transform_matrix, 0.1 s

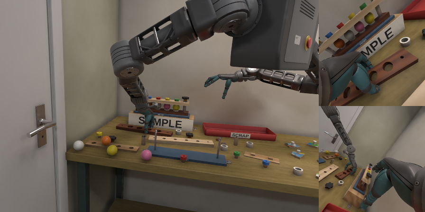R 356 -263 1097, 38 32 -87, 67 55 50, 96, tips 15 -12 123, 21 106 124, 4 106 125, -13 107 122. L 544 47 877, -1 1 -100, -50 87 2, 54, tips 15 -12 124, 21 -82 126, 5 -81 125, -12 -81 122. Base. Camera -300 793 1263, 70 -68 -22, -68 -73 6
right matrix: -0.636 0.674 0.376 0.356 0.772 0.548 0.323 -0.263 0.011 0.496 -0.869 1.097; gripper: 0.096; thumb: 0.015 -0.012 0.123; index: 0.021 0.106 0.124; middle: 0.004 0.106 0.125; ring: -0.013 0.107 0.122
left matrix: -0.869 -0.495 -0.012 0.544 -0.496 0.869 0.011 0.047 0.005 0.015 -1.000 0.877; gripper: 0.054; thumb: 0.015 -0.012 0.124; index: 0.021 -0.082 0.126; middle: 0.005 -0.081 0.125; ring: -0.012 -0.081 0.122
base: 0.000 0.000 0.000

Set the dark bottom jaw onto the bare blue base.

right matrix: -0.636 0.674 0.376 0.355 0.772 0.548 0.323 -0.263 0.011 0.496 -0.868 1.097
left matrix: -0.869 -0.496 -0.011 0.544 -0.496 0.868 0.011 0.047 0.004 0.015 -1.000 0.877; gripper: 0.048; thumb: 0.015 -0.013 0.124; index: 0.021 -0.077 0.126; middle: 0.004 -0.078 0.125; ring: -0.012 -0.076 0.122
